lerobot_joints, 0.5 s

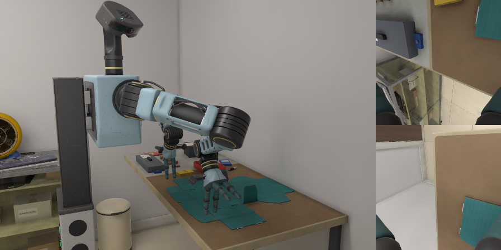R joints 75 48 -112 122 57 -104 -7, 331 -279 90, 0 -59 -81, 1 81 -59, 112, tips 19 -95 112, 19 93 114, -19 95 112, -19 -94 113. L joints 86 45 -125 122 -118 97 -6, 335 290 90, 1 59 -80, -1 -80 -59, 112, tips 19 95 113, 19 -95 113, -19 -95 113, -19 94 113. Torso joints 768. Base. Camera -161 -1110 541, 40 90 -17, 91 -41 -1
{"right_j1.pos": 74.9, "right_j2.pos": 47.6, "right_j3.pos": -112.0, "right_j4.pos": 121.8, "right_j5.pos": 57.4, "right_j6.pos": -104.3, "right_j7.pos": -7.1, "right_grip.pos": 100, "right_thumb_x.pos": 18.6, "right_thumb_y.pos": -94.7, "right_thumb_z.pos": 112.5, "right_index_x.pos": 18.6, "right_index_y.pos": 93.4, "right_index_z.pos": 113.6, "right_middle_x.pos": -18.6, "right_middle_y.pos": 94.9, "right_middle_z.pos": 112.3, "right_ring_x.pos": -18.6, "right_ring_y.pos": -94.5, "right_ring_z.pos": 112.8, "left_j1.pos": 86.4, "left_j2.pos": 45.4, "left_j3.pos": -124.5, "left_j4.pos": 122.0, "left_j5.pos": -118.3, "left_j6.pos": 97.0, "left_j7.pos": -5.9, "left_grip.pos": 100, "left_thumb_x.pos": 18.7, "left_thumb_y.pos": 94.6, "left_thumb_z.pos": 112.8, "left_index_x.pos": 18.6, "left_index_y.pos": -94.7, "left_index_z.pos": 112.8, "left_middle_x.pos": -18.6, "left_middle_y.pos": -94.7, "left_middle_z.pos": 112.8, "left_ring_x.pos": -18.6, "left_ring_y.pos": 94.3, "left_ring_z.pos": 113.0, "t1.pos": 767.6, "forward.pos": 0.0, "left.pos": 0.0, "turn_left.pos": 0.0}

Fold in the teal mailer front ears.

{"right_j1.pos": 71.5, "right_j2.pos": 45.2, "right_j3.pos": -113.8, "right_j4.pos": 116.2, "right_j5.pos": 53.6, "right_j6.pos": -100.1, "right_j7.pos": -8.4, "right_grip.pos": 100, "right_thumb_x.pos": 18.6, "right_thumb_y.pos": -94.3, "right_thumb_z.pos": 113.1, "right_index_x.pos": 18.6, "right_index_y.pos": 95.0, "right_index_z.pos": 112.0, "right_middle_x.pos": -18.6, "right_middle_y.pos": 94.7, "right_middle_z.pos": 112.4, "right_ring_x.pos": -18.6, "right_ring_y.pos": -94.6, "right_ring_z.pos": 112.2, "left_j1.pos": 81.6, "left_j2.pos": 42.3, "left_j3.pos": -125.5, "left_j4.pos": 116.9, "left_j5.pos": -120.6, "left_j6.pos": 93.8, "left_j7.pos": -4.2, "left_grip.pos": 100, "left_thumb_x.pos": 18.8, "left_thumb_y.pos": 94.6, "left_thumb_z.pos": 112.5, "left_index_x.pos": 18.6, "left_index_y.pos": -94.6, "left_index_z.pos": 112.9, "left_middle_x.pos": -18.6, "left_middle_y.pos": -94.6, "left_middle_z.pos": 112.9, "left_ring_x.pos": -18.6, "left_ring_y.pos": 93.9, "left_ring_z.pos": 112.6, "t1.pos": 767.6, "forward.pos": 0.0, "left.pos": 0.0, "turn_left.pos": 0.0}
